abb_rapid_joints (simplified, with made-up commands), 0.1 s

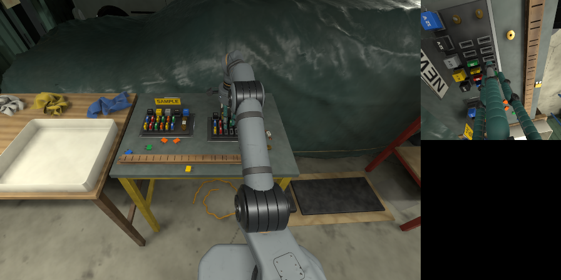R joints -19 15 60 44 -27 92 36, 706 86 96, -1 0 -100, -86 -51 1, 34. Torso joints 783. Base. Head 0 49. Camera 19 167 755, 66 0 -75, 0 -100 0
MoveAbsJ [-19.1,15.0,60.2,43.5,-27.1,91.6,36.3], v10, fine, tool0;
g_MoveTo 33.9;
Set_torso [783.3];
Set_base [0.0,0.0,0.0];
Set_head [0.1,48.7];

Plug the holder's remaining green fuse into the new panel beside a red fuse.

MoveAbsJ [-19.7,16.3,60.9,44.8,-26.1,88.7,36.9], v100, fine, tool0;
g_MoveTo 25.1;
Set_base [0.0,0.2,0.0];
